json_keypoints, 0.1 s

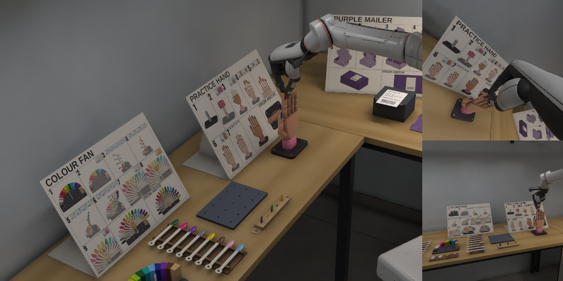R 701 127 245, 17 -13 -98, 96 26 13, 0, tips 22 57 176, 24 76 177, 9 64 89, -15 61 80, -31 59 72. Base. Camera -857 1221 1200, 76 -40 -51, -49 -87 -6
{"arm": {"points": [681.4, 142.6, 362.8, 691.7, 124.6, 244.2, 710.8, 129.8, 246.7], "thumb": [21.8, 56.7, 175.6], "index": [23.8, 76.0, 177.4], "middle": [9.2, 64.1, 88.6], "ring": [-14.7, 61.0, 79.6], "little": [-31.3, 59.1, 72.1]}, "base": [0.0, 0.0, 0.000]}

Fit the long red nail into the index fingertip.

{"arm": {"points": [680.9, 142.7, 358.8, 691.4, 124.8, 240.2, 710.5, 130.0, 242.8], "thumb": [23.8, 64.7, 173.6], "index": [25.0, 68.1, 174.5], "middle": [9.2, 64.0, 88.4], "ring": [-15.1, 61.5, 79.2], "little": [-30.2, 58.2, 72.9]}}
